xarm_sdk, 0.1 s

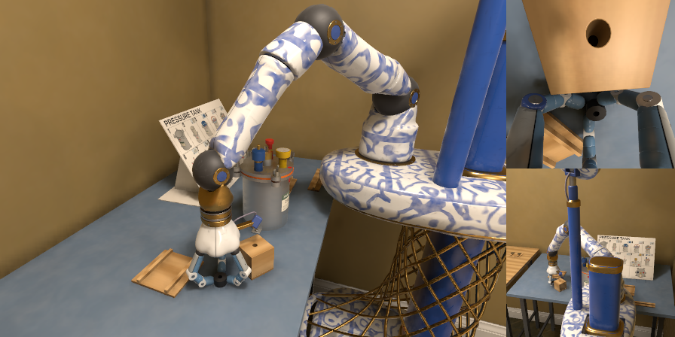R 378 432 1, -2 1 -100, -35 94 1, 25, tips 0 -18 130, 20 7 132, -20 8 132. Base. Camera 158 861 453, 30 -87 -38, -94 -33 0
arm.set_servo_cartesian([377.9, 432.3, 1.2, 179.3, -0.9, -159.5])
arm.set_gripper_position(149)
arm.move_thumb(0.0, -18.2, 130.3)
arm.move_index(19.9, 7.4, 132.3)
arm.move_middle(-20.3, 8.4, 132.4)
base.move(0.0, 0.0, 0.0)

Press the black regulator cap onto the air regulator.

arm.set_gripper_position(61)
arm.move_thumb(0.0, -18.1, 130.3)
arm.move_index(11.3, 6.1, 128.4)
arm.move_middle(-11.9, 6.7, 128.6)
base.move(0.1, 0.0, 0.0)
